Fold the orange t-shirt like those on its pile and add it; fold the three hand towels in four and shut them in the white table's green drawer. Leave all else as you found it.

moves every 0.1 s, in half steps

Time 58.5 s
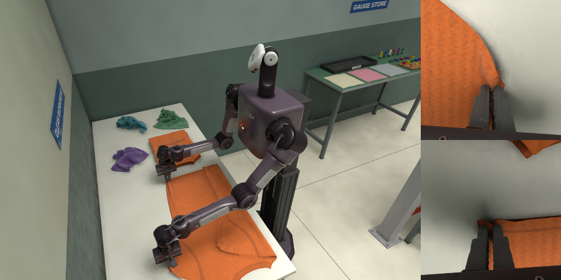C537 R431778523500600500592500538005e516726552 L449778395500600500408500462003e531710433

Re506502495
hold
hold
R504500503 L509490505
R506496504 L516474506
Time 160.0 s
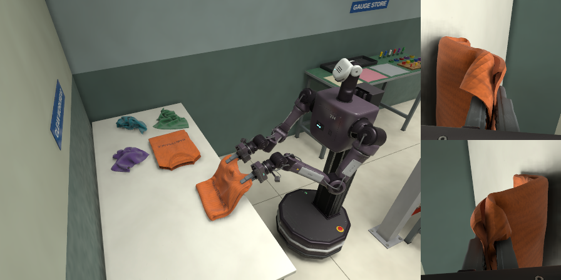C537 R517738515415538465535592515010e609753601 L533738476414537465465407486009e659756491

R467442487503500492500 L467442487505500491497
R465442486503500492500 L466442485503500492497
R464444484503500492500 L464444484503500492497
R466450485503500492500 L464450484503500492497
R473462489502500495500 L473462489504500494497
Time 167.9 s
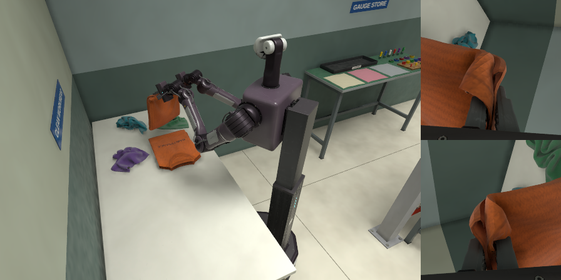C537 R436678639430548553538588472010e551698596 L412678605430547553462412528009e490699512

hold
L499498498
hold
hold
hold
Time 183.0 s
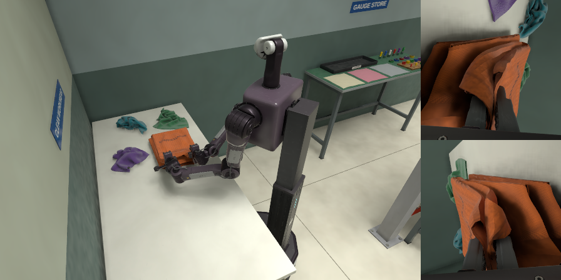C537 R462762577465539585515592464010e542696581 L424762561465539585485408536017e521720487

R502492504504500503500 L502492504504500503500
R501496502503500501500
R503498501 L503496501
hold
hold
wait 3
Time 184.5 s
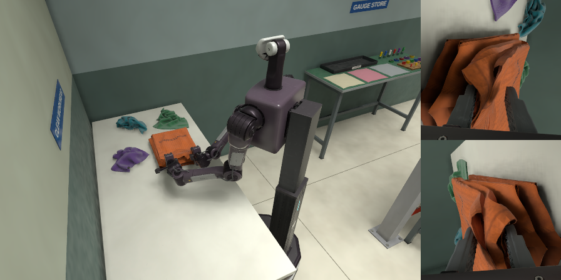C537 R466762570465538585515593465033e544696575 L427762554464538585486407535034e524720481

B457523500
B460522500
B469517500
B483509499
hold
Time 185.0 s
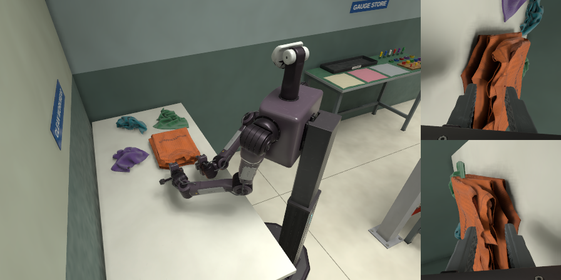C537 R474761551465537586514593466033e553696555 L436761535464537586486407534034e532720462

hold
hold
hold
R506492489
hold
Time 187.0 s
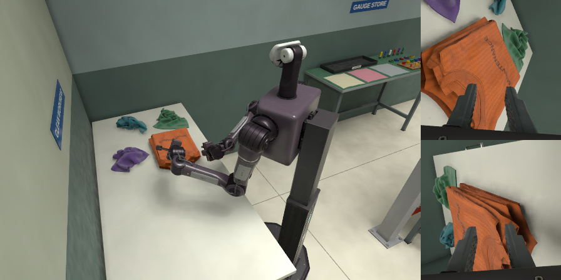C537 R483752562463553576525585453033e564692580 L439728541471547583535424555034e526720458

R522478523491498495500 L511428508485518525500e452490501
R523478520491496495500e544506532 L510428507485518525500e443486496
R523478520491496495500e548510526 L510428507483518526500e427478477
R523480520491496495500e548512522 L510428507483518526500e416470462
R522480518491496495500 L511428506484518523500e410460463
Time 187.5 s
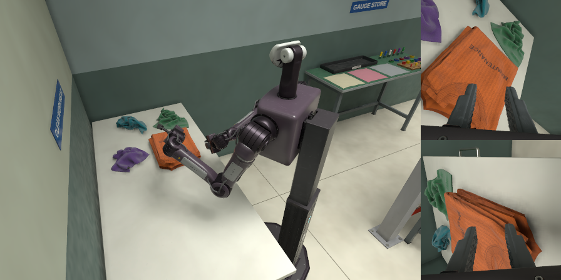C537 R489746568463562570530579446033e576694589 L441708543473553580561445557034e510715453

R524480518491498495500 L510428507484518523500e409450465
R523478520491498495500 L510428507485518525500e409442470
R523478520491496495500 L510428507483518526500e412434477
R523478520491496495500e549524497 L510428507483518526500e417424484
R523478520489496496500 L511426508485518525500e423416487
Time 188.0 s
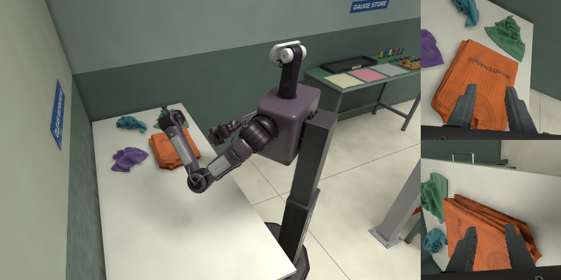C537 R495740574464570562536571440033e589698591 L443687545473560575582473551034e486699446

R525480519489496496500 L512428507484518523500e428406483
R525478519492498497500 L511428506485518525500e433392485
R522478518494498496500 L509430505485518525500e444394484
R518484516494498496500 L506444504487514519500e461414492
R514488511495498498500 L505458502491510513500e478438499
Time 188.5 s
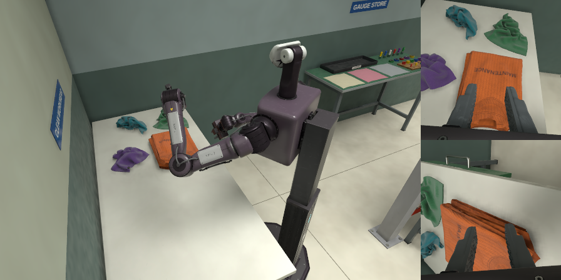C537 R500735579465576555541565435033e600705587 L445670547470564571592498540034e470673441

R507492506497498499500 L504478500494506507500e489468501
hold
hold
R502498499
L504498500
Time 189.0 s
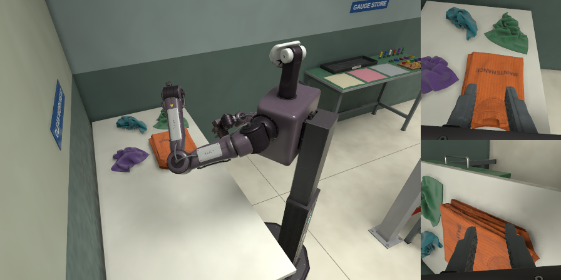C537 R501734580465577554541564435033e602706586 L445669547470564571592500539034e468668441

hold
hold
L506498499
hold
hold
hold
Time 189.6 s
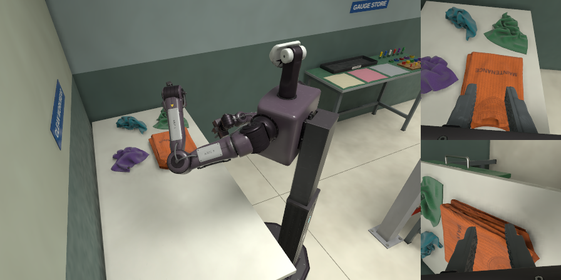C537 R501734580465577554541564435033e602706586 L445668547470564571592500539034e468668441

B501499501
B506496504
L503498501 B512491508
B518485512
B524481516
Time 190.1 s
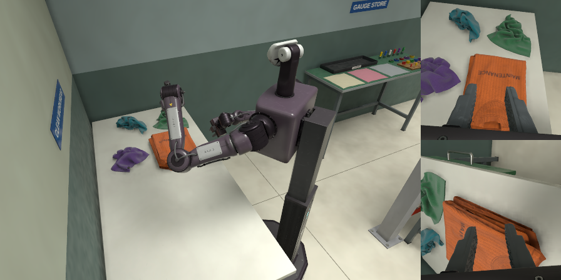C537 R496734584464576553543564437033e598706592 L441668549468564570591500541034e468668444

B530477520
B535474523
B540470526
B544468529
B546465531
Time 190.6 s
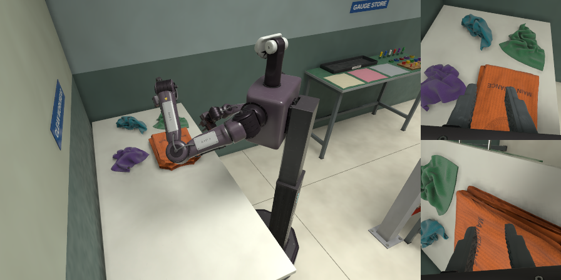C537 R478734600459577549549564441033e580706616 L427668560462564566587500550034e464668457

B548464532
B550463533
B552462533
B552462534
B550462533
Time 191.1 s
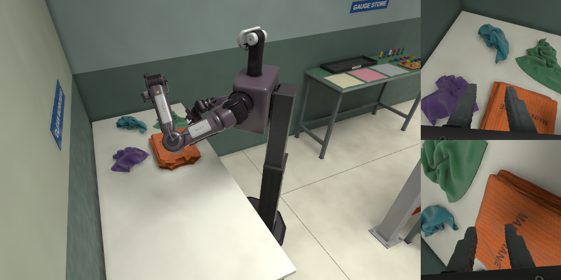C537 R453734618453577543556564448033e553706647 L408668573454564561580500561034e458668474

B548464532
B546466530
B543468528
B539470526
B535474523
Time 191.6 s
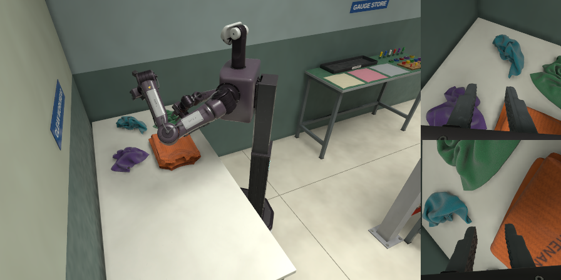C537 R430734632448577538562564454033e525706671 L390668581447564555572500569034e450668489

B530478520
B524482516
B517486512
B511491508
B505496504
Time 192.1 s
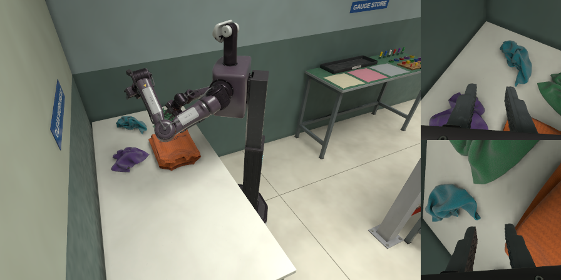C537 R420734636446577535564564457033e510706682 L382668584445564553569500572034e446668496

hold
hold
hold
hold
hold
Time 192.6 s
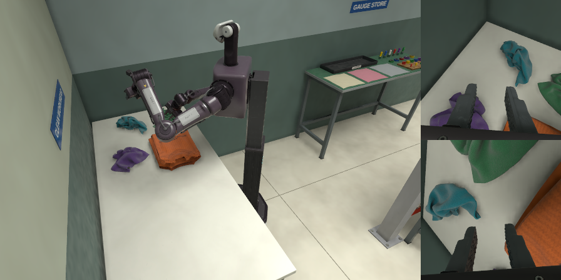C537 R420734636446577535564564458033e510706682 L382668583445564553569500572034e446668496

hold
hold
hold
hold
L503520501496502497500e502496495
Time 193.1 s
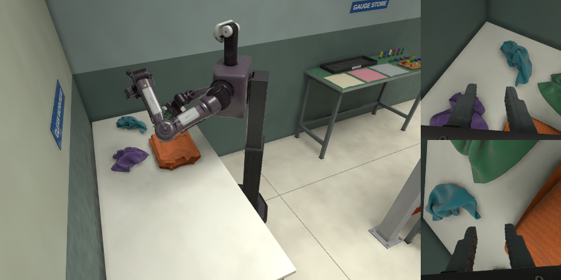C537 R420734636446577535564564458033e510706682 L382668583444564553569500572034e446668496

L503546501492504493500e504490489
L504572498485504487500e502480486
L505590497482506484500e499470487
L504598498481508483500e495470494
L505598497481508483500e491474504
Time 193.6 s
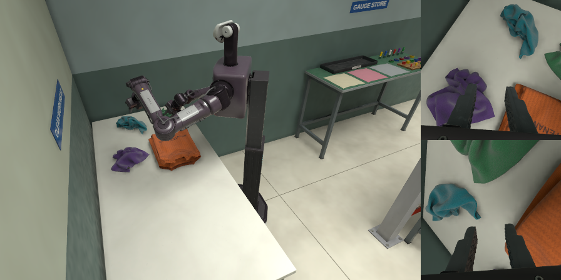C537 R420734636446577535564564458033e510706682 L382692583458579544573501568034e446662492

L505598497480508481500e485474516
L505598497480508481500e481476525
L505598497478508482500e478492537
L505598497478508482500e476510549
L504598500479510483500e478516552
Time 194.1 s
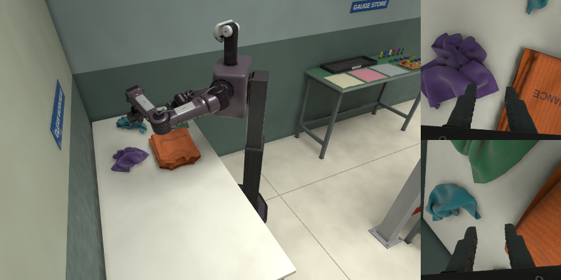C537 R420734636446577535564564458033e510705682 L383720582477593530579500562034e441659500

L504596500481514487500
L506596499480518490500
L506596499480518490500
L504594503480520490500
L504594503481520491500
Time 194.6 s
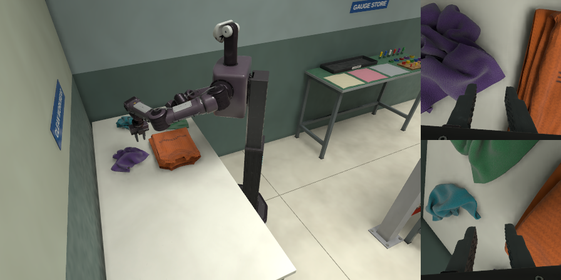C537 R420734636446577535564564458033e510706682 L383747583491599514588501547034e437665516

L504594503481520491500
L504590503481520491500
L502572504483518492500
L503550501489514494500
L502524499
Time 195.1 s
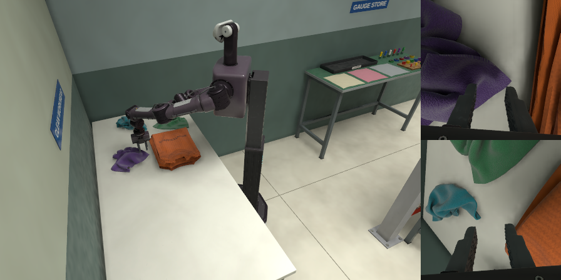C537 R420734636446577535564564457033e510706682 L384767584500600501595499532034e437670539

L503506496498502501500
hold
hold
hold
hold
hold
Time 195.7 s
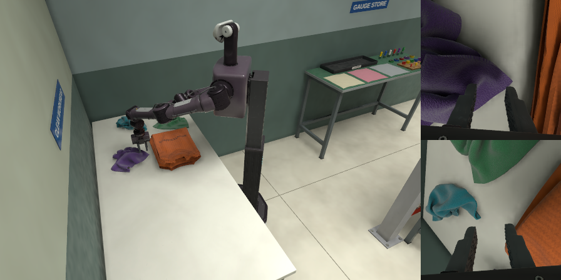C537 R420734636446577535564564457033e510706682 L383768583500600500595500531034e437671540

L503496496
hold
hold
hold
L506518499500498500496
L510536498500498500493
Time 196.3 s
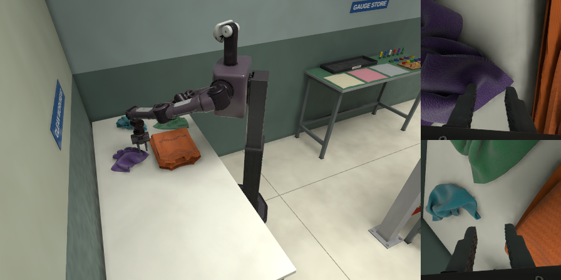C537 R420734636446577535564564457033e510706682 L383769583500600500595500532034e437671541

L512542497
L512538497
L509524496
hold
hold
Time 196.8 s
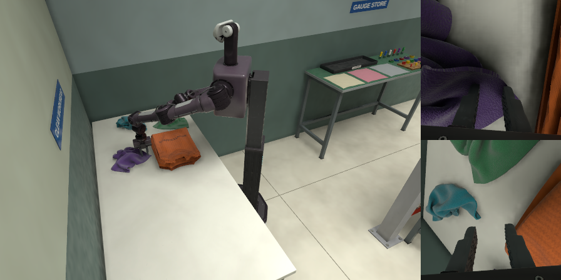C537 R420734636446577535564564457033e510706682 L385777583499600500595500532027e439675544

hold
hold
hold
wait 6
L507500497
hold
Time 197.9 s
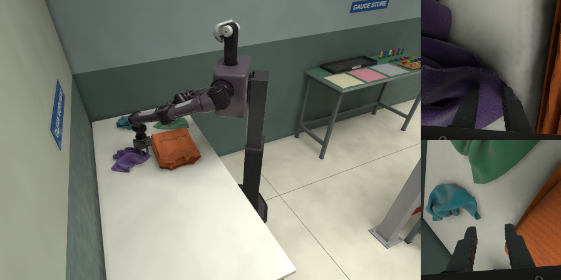C537 R420734636446577535564564457033e510706682 L385776583499600500595501532027e439675543

L505502497
hold
hold
L507502497499500498493
hold
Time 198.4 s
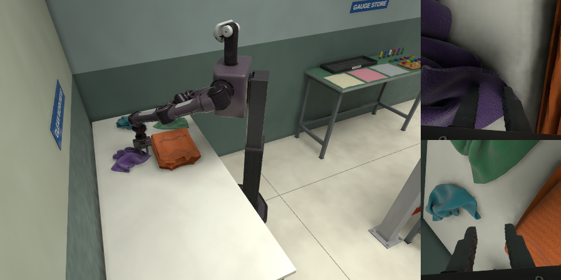C537 R420734636446577535564564457033e510706682 L385777583500600500595500532027e439675544

hold
L505502497500500500504
hold
hold
L507500497499500498493
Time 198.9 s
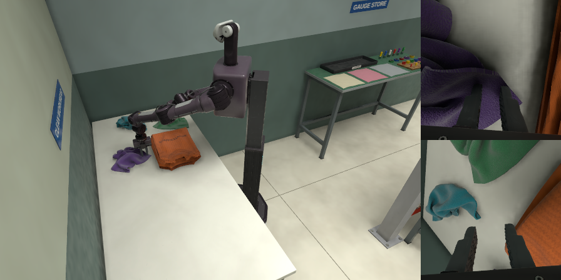C537 R420734636446577535564564457033e510706682 L384777583499600500595501532021e439675544

hold
L503502496500500500492
L502502495
L502502495
L502500495499500498495
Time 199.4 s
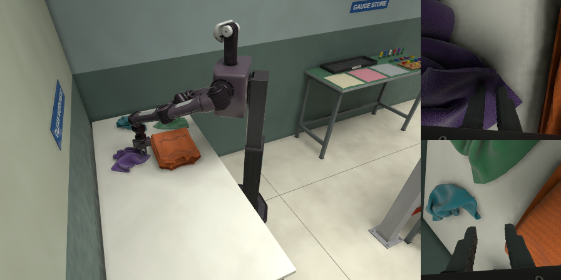C537 R420734636446577535564564457033e510706682 L384777583499600500595501532007e440675545

L502500495
L505502496500500500497
hold
L507500497
hold
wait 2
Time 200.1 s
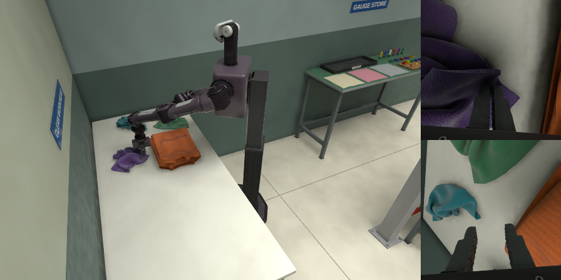C537 R420734636446577535564564457033e510706682 L383777582499600500595501532003e440675546

hold
hold
L504480494
L500460491501500497500
L499450489
L499448489
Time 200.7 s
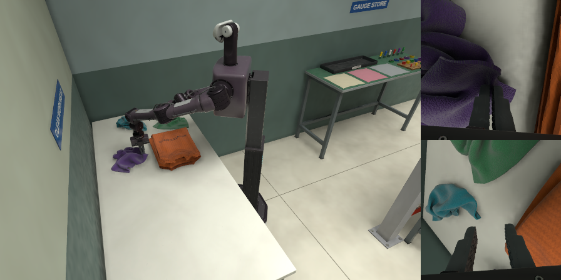C537 R420734636446577535564564457033e510706682 L382770581500600500595500532003e438672541

L499448489
L498452492
L500470496
hold
hold
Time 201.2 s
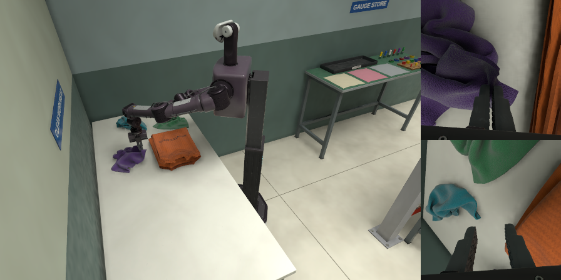C537 R420734636446577535564564457033e510706682 L381761580500600500595500532003e436667537

hold
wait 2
L505498497
L505500497
hold
hold
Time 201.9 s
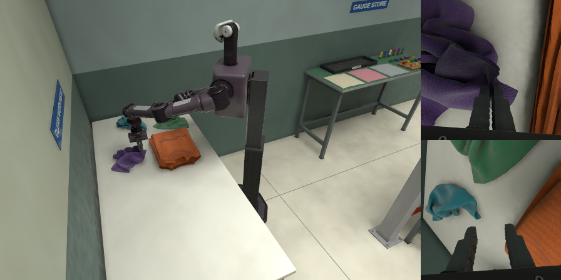C537 R420734636446577535564564457033e510706682 L381762580500600500595500532003e436667536

hold
L499482498505496502500
L492464497511492506500
L485442492516486510500
L482424491521480512500
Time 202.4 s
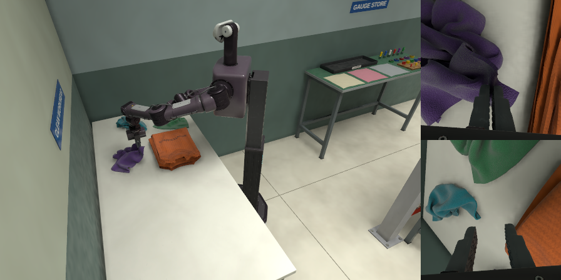C537 R420734636446577535564564457033e510706682 L378752579494599509592502540003e435665527

L482414491524478513500
L486414489522480514500
L488414488522480514500
L489412490521480512500
L490412489521482512500
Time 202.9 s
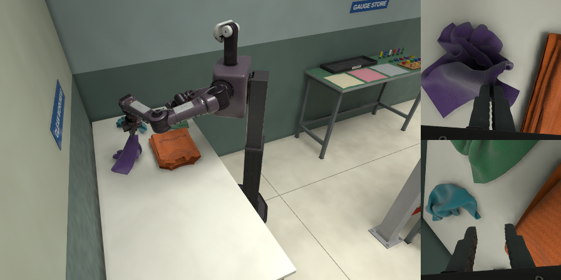C537 R420734636446577535564564457033e510706682 L374729576478594527582503557003e439661505

L493410490521482512500
L498410490521482512500
L499410489519482513500
L501410488518484514500
L501410488515484517500
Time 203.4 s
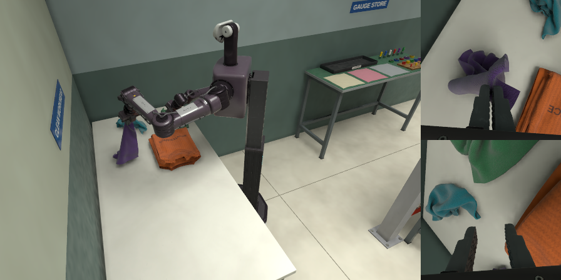C537 R420734636446577535564564458033e510706682 L373707573463585538572501569003e446657491

L501410488514484520500
L502410486514484520500
L506410484513484518500
L505410482513484518500
L505410482513484518500
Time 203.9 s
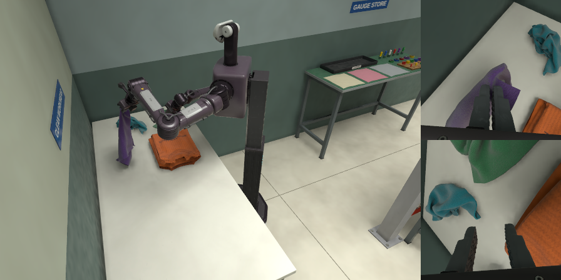C537 R420734636446577535564564458033e510706682 L373680568441570540559504580003e453652481

L505410482513484518500
L507410481512486516500
L509408481510486517500
L508410479510486517500
L509410481512486516500
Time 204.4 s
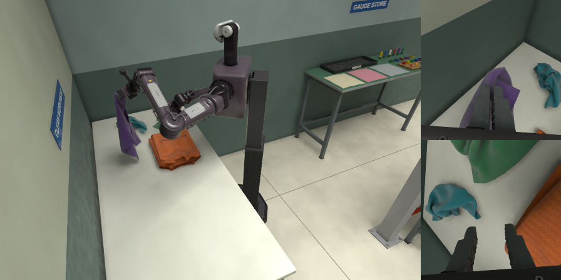C537 R420734636446577535564564458033e510706682 L374655562426555538547503588003e458648477

L510412480512486516500
L510414480509486515500
L508428483508490512500
L506448489506494508500
L505472496503496505500
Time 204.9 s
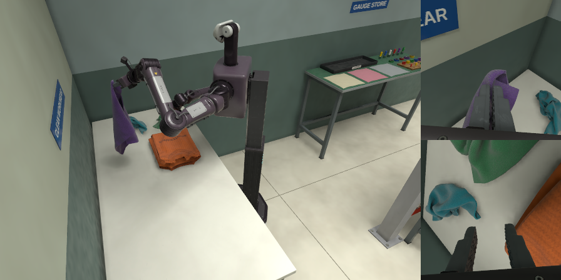C537 R420734636446577535564564458033e510706682 L376637557417543535539500592003e459644475

hold
hold
hold
hold
L504498503
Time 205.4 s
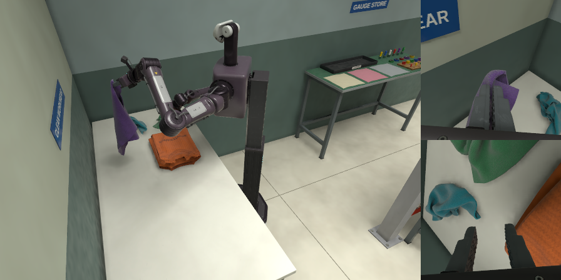C537 R420734636446577535564564458033e510706682 L376637557416543535538500592003e459644475

L503498505
hold
L504498503
hold
hold
